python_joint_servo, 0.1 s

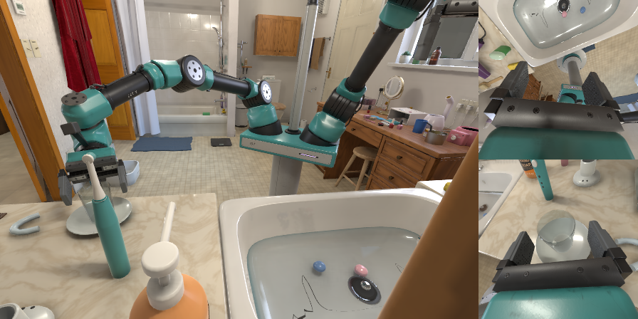R joints 8 67 38 54 54 85, 907 -223 924, 53 76 -37, 82 -57 0, 94. L joints -5 27 69 -20 86 6, 647 368 1213, 0 0 -100, 0 -100 0, 94. Camera 1130 218 1199, -82 -38 -44, -44 90 4
right.servo_j([0.139, 1.164, 0.658, 0.941, 0.948, 1.491])
right.gripper.move(0.094)
left.servo_j([-0.083, 0.470, 1.209, -0.348, 1.496, 0.113])
left.gripper.move(0.094)

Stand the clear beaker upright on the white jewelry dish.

right.servo_j([0.159, 1.091, 0.737, 0.946, 0.962, 1.472])
